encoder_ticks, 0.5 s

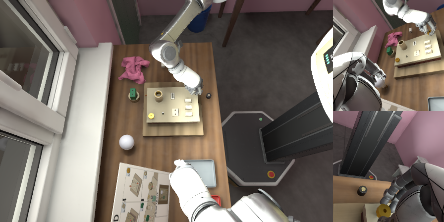R joints 55 42 -71 78 -72 84 74, 486 -125 96, -6 -2 -100, -83 55 4, 16, tips 16 34 134, 26 67 135, 6 65 135, -12 46 60. L joints 117 82 -135 130 104 -15 -10, 533 269 287, 0 0 -100, -50 86 0, 74, tips 9 10 133, 16 -112 134, 6 -47 80, -11 -43 71. Torso joints 800. Base. Camera 578 290 871, 2 -37 -93, -100 0 -3
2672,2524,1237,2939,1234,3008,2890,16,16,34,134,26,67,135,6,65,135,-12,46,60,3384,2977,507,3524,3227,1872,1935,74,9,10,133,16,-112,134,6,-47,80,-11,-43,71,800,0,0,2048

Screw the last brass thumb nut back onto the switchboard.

2669,2522,1235,2934,1232,3005,2886,1,11,48,129,24,58,132,6,60,133,-12,46,60,3383,2976,508,3523,3228,1872,1933,74,9,10,133,16,-112,134,6,-47,80,-11,-44,71,800,0,0,2048
